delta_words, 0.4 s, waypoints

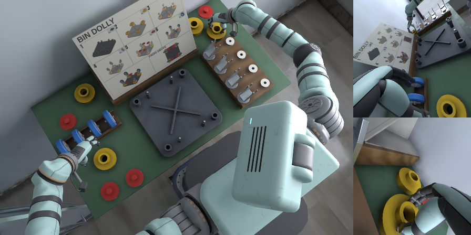R 184 1061 710, 0 100 0, -83 0 55, 37, tips 13 13 104, 20 62 105, 5 63 105. L -285 899 121, 0 100 0, -35 0 -94, 60, tips 13 -3 105, 20 -75 106, 5 -76 105. Base. Camera 1089, 0 96 26, 100 0 0

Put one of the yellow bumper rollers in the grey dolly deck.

R up 31 close 17t502529493i499487497m499486496 L right 0 open 1t500500500i500500500m500500500 B500500500
